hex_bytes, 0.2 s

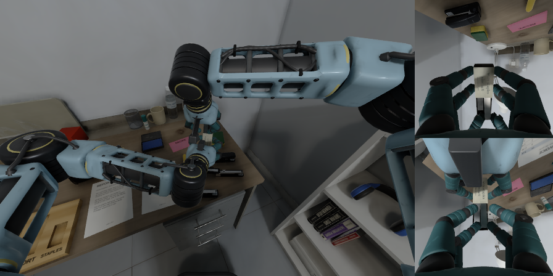R -8 268 358, 8 86 51, -98 -1 18, 18, tips 18 -17 131, 19 17 131, -19 13 132, -19 -12 132. L -1 346 353, 17 37 91, -98 -2 19, 29, tips 19 22 131, 19 -23 130, -19 -22 131, -19 23 131. Base. Head 0 42. Camera 543, 0 67 74, 100 0 0

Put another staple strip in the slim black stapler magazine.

7D97FC7B5800800800D6A80080080080080080080080080080080080080D80C8088038227F8DFE800800800800800800800800800800800800800800800800800
